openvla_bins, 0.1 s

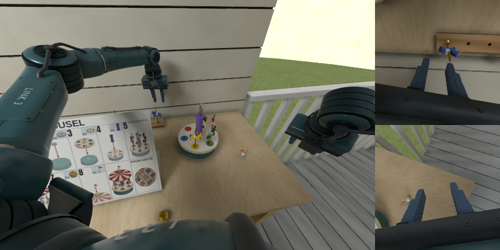R 351 61 392, 39 42 82, 68 47 -56, 46. L -146 -130 661, 1 68 73, -100 -1 2, 30. Base. Head 20 40. Camera 500, 0 -77 -64

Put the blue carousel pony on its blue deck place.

128 128 128 128 128 128 106 122 127 130 130 132 132 70 128 128 128 128 128
